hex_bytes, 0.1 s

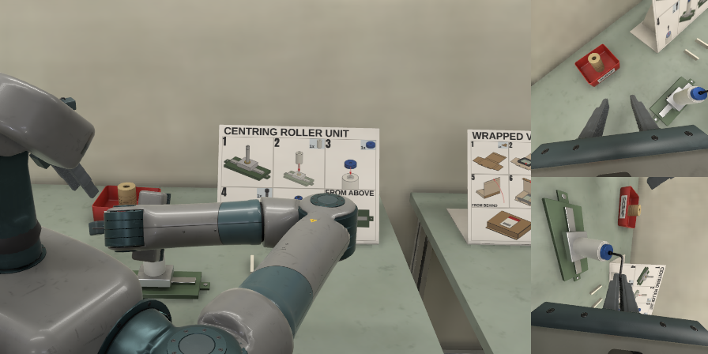R -171 632 1070, 19 47 86, 9 -88 46, 4. L -402 619 1203, 27 88 40, 82 0 -57, 50. Base. Camera 1625, 1 43 90, 100 -3 0

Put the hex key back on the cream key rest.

7FB81E81B800888797FFF8008008008008008009B9800800800
